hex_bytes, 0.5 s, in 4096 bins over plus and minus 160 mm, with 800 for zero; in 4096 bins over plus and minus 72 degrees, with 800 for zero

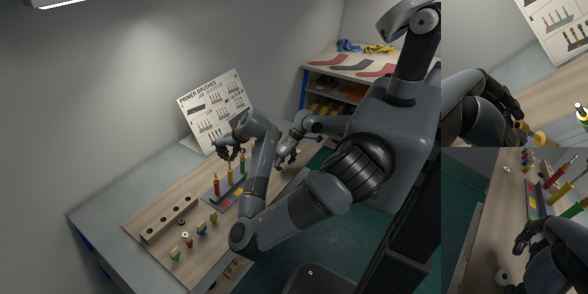R 226 835 889, -1 100 1, -87 0 -48, 24, tips 17 18 108, 26 74 109, 6 44 75, -13 40 67. L -7 688 798, 0 100 1, 85 1 -52, 8, tips 17 -33 123, 25 -60 124, 6 -55 124, -14 -43 56. Camera 875, -4 63 78, 100 6 0

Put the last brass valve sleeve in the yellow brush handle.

7FA7FE827800800800BE88008008008008008008008008008008008008037FE881800800800FFF80480C806800800800800800800800800800
